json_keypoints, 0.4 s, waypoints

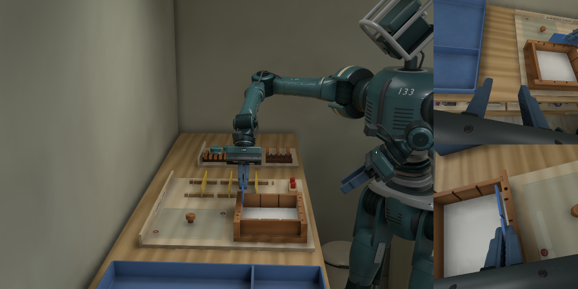R 517 -209 130, 38 47 -79, 78 -62 1, 3. L 489 185 240, 50 -57 -65, -75 -66 0, 40. Base. Camera 1451 1065 702, -53 -80 -27, -83 55 -2
{"right": {"points": [471.6, -266.0, 225.4, 508.3, -202.1, 130.0, 526.4, -216.5, 130.1]}, "left": {"points": [428.3, 253.7, 317.4, 466.2, 165.1, 239.8, 511.5, 205.1, 239.7]}, "base": [0.0, 0.0, 0.000]}

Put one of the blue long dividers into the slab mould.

{"right": {"points": [466.3, -194.2, 214.2, 504.1, -131.1, 118.8, 520.0, -143.8, 118.9]}, "left": {"points": [428.2, 253.8, 317.4, 466.2, 165.1, 239.9, 511.4, 205.2, 239.8]}, "base": [0.0, 0.1, 0.000]}
